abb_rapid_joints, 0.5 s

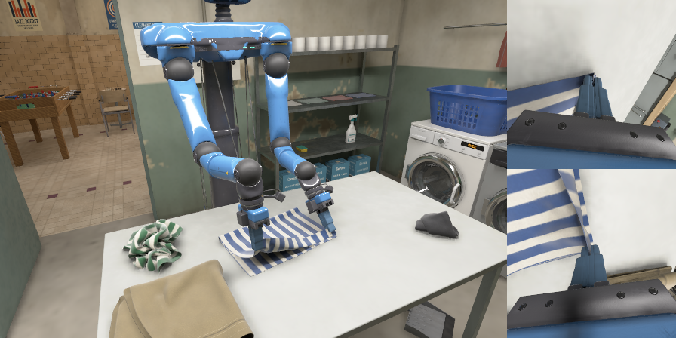R joints -7 34 71 0 -95 89, 665 -149 932, 17 2 -99, 98 13 17, 2. L joints -11 6 92 -15 -60 -66, 609 159 863, 63 10 -77, 76 12 64, 2. Torso joints 721. Base. Camera 1320 -423 1476, -85 35 -39, 39 92 -3
T_ROB_R: MoveAbsJ [-6.5,34.2,70.8,0.0,-95.1,89.2], vmax, fine, tool0;
T_ROB_R: g_MoveTo 2.0;
T_ROB_L: MoveAbsJ [-11.5,6.1,91.7,-14.7,-60.4,-66.5], vmax, fine, tool0;
T_ROB_L: g_MoveTo 1.9;
Set_torso [721.4];
Set_base [0.0,0.0,0.0];

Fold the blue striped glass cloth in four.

T_ROB_R: g_MoveTo 0.0;
T_ROB_L: MoveAbsJ [-11.5,5.9,91.6,-14.8,-60.2,-66.4], vmax, fine, tool0;
T_ROB_L: g_MoveTo 0.2;
Set_base [0.2,0.0,0.0];
